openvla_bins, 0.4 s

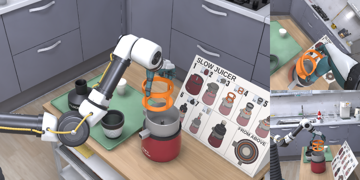R 76 -22 1252, 1 77 64, 49 -56 67, 96, tips 16 -17 120, 21 103 125, 4 104 125, -13 101 122, -28 99 105. Base. Camera 1049, 0 -78 -62

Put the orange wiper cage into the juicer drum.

143 153 120 128 128 128 241 128 128 128 128 128 128 128 128 128 128 128 128 128 128 128 128 128 128
